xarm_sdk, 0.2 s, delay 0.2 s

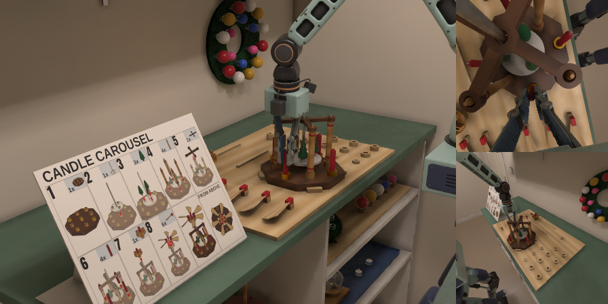R 461 127 96, 2 -9 -100, -100 1 -2, 13. Base. Camera -272 1395 649, 55 -76 -35, -81 -59 0
arm.set_servo_cartesian([461.0, 127.2, 96.1, -178.6, -5.0, -90.6])
arm.set_gripper_position(78)
base.move(0.0, 0.0, 0.0)

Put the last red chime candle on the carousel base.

arm.set_servo_cartesian([461.1, 127.2, 95.9, -178.6, -5.0, -90.6])
arm.set_gripper_position(159)
base.move(-0.1, 0.0, 0.0)
